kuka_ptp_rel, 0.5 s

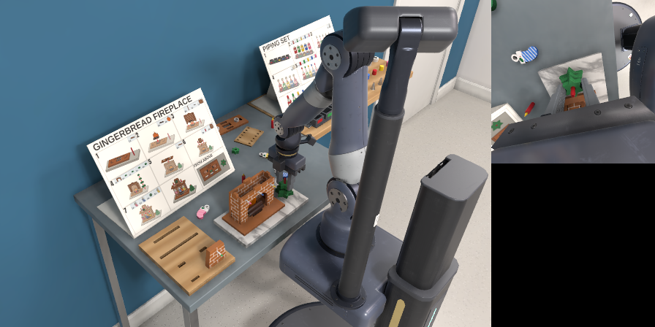R joints 8 19 125 0 36 -98, 320 -36 60, 0 0 -100, -100 0 0, 33. Torso joints 525. Base. Camera -394 841 1060, 55 -54 -63, -70 -71 0

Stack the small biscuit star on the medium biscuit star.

PTP_REL {A1 -0.01, A2 0.08, A3 0.05, A4 -0.03, A5 -0.10, A6 0.54}
GRIP(44.3)
